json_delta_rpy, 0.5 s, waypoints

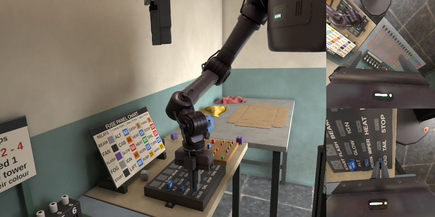R 389 -57 63, 0 0 -100, -80 61 0, 4. L 499 116 515, 0 0 -100, 0 100 0, 110. Base. Camera 578 645 498, -14 -96 -24, -99 16 -5

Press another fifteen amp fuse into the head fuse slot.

{"right": {"position": {"x": -2.3, "y": -2.5, "z": -18.0}, "grip": 0.00}, "left": {"position": {"x": -0.7, "y": 0.1, "z": 0.3}, "rotation": {"roll": 0.0, "pitch": -0.1, "yaw": 0.0}}, "base": {"forward": 0.0, "left": 0.1, "turn_left": 0.0}}
